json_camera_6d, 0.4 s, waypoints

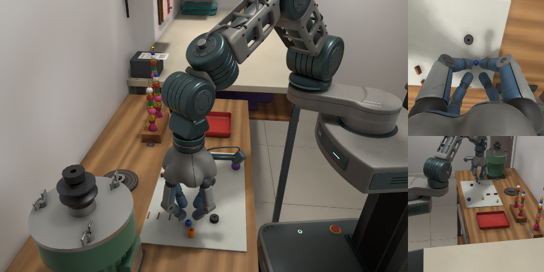R -30 152 686, -1 85 53, -73 36 -58, 25, tips 0 -22 158, 22 0 157, 0 22 158, -22 0 158. Base. Camera 555, 1 -85 -53
{"arm": {"position": [-0.030, 0.152, 0.686], "rotation": [0.685, 0.396, -0.611, -0.728, 0.358, -0.585], "gripper": 0.025, "thumb": [0.000, -0.022, 0.158], "index": [0.022, 0.000, 0.157], "middle": [0.000, 0.022, 0.158], "ring": [-0.022, 0.000, 0.158]}, "base": [0.000, 0.000, 0.000]}

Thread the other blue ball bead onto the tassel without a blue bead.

{"arm": {"position": [-0.032, 0.182, 0.706], "rotation": [0.686, 0.396, -0.611, -0.728, 0.357, -0.586], "gripper": 0.025, "thumb": [0.000, -0.022, 0.158], "index": [0.021, 0.000, 0.157], "middle": [0.000, 0.022, 0.158], "ring": [-0.023, 0.000, 0.158]}, "base": [0.000, 0.000, 0.000]}
